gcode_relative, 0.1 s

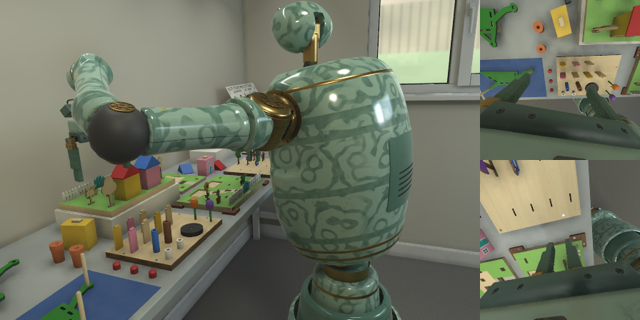R 462 -219 74, 0 0 -100, -97 -26 0, 22. L 404 439 207, 0 0 -100, 0 -100 0, 110. Base. Camera -338 862 420, 61 -75 -25, -79 -62 -5

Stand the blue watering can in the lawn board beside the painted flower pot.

T1 G91 G1 X12.1 Y-20.1 Z0.6
